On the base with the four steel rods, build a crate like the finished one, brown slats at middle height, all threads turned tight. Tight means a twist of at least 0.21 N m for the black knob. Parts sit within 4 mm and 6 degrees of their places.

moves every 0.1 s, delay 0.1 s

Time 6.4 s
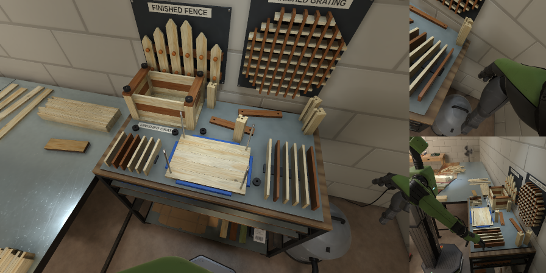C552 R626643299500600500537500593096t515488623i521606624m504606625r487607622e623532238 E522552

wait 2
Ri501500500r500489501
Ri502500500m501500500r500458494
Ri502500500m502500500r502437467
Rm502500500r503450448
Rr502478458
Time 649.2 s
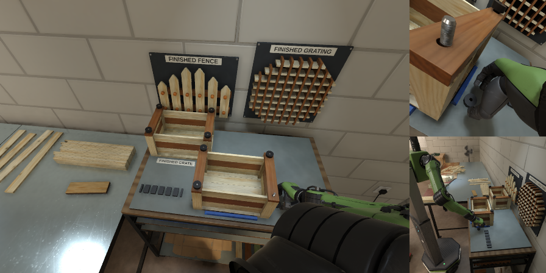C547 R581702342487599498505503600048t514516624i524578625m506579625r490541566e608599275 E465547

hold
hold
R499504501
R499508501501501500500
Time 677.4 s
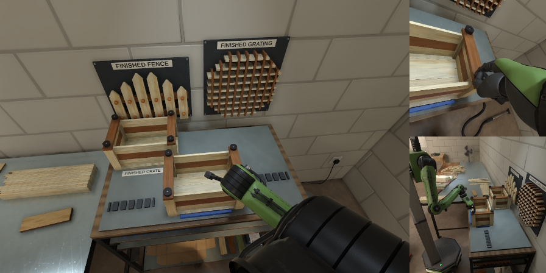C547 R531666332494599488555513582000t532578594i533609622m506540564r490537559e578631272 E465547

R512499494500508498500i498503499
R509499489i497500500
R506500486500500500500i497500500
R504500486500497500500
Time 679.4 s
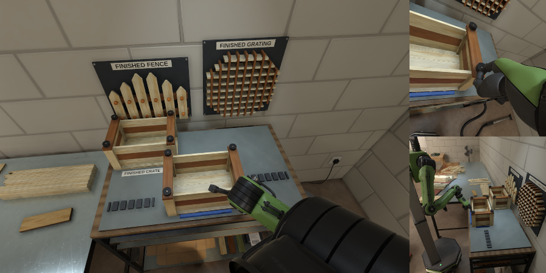C547 R530665325494599487544514589000t532578594i527603623m506540564r490537559e582629267 E465547

R497501519500506499500i505507498
R503501518500509498500
R508500515500511498500
R511500508500511498500i500507497
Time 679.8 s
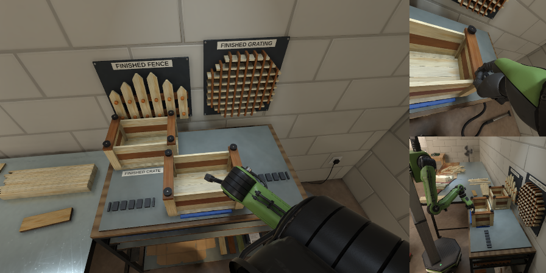C547 R531666332494599488554513583000t532578594i533608622m506540564r490537559e578631272 E465547

R512500501500510498500i497507497
R510500495500507499500i498503498
R509500489500504499500i498501500
R506499486500500500500i498497501
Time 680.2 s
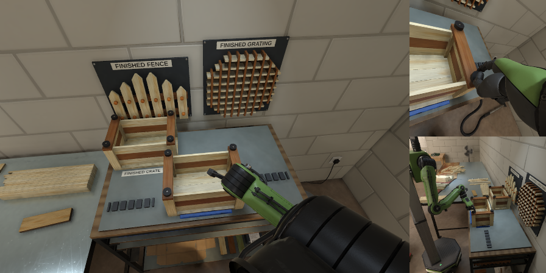C547 R535666330495599488563512577000t532578594i531615619m506540564r490537559e580630273 E465547

R504499485500497500500i498499501
R504500486500497501500i498497502
R503500489i499497501
R501500494500499500500i499496502
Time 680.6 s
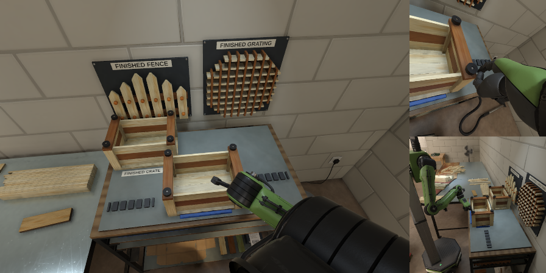C547 R536666325495599488560512579000t532578594i529612621m506540564r490537559e584627269 E465547

R500500498
Ri500499500
R500500500
hold
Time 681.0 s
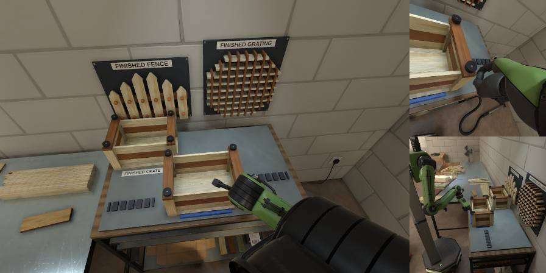C547 R537666324495599488559513579000t532578594i528610621m506540564r490537559e585627268 E465547

R499497500500501500500
R499494500500502500500
R498489501500504499500
R498485501500504499500
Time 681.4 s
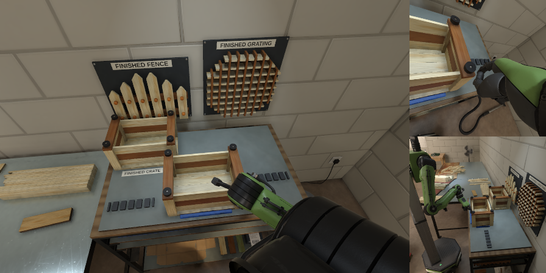C547 R536663325495599488562512577000t532578594i528610621m506540564r490537559e583627270 E465547

R499484500502500499500
R501485499503496499500
R502490498
hold
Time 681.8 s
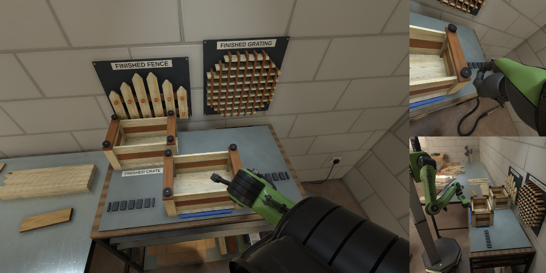C547 R536657324497600491561509579000t532578594i528610621m506540564r490537559e585626272 E465547

hold
hold
hold
hold
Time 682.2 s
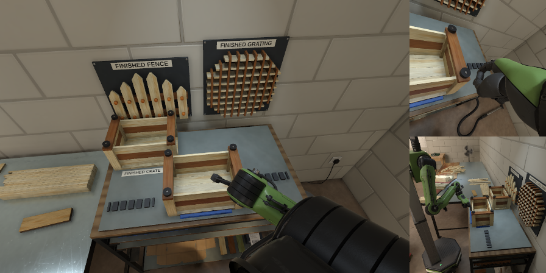C547 R536657324497600491561509579000t532578594i528610621m506540564r490537559e585626272 E465547

Rt500493508i500499501m500499504
Rt497472524i498498502m499500522r500501501
Rt491443531i496496503m499526552r500501504
Rt488428522m500559554r500501504
Rt486436506m501558535r500501505
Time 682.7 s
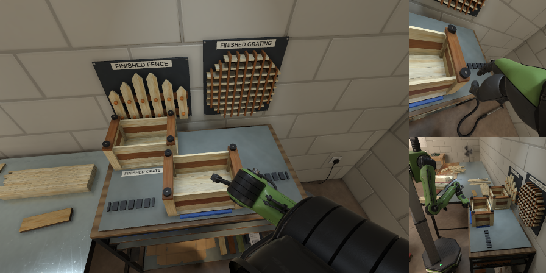C547 R536657324497600491561509579007t530552617i526608623m505541591r490538560e585626272 E465547

Rt490461497i499499501m501542509r500502504
Rm501518500
hold
hold
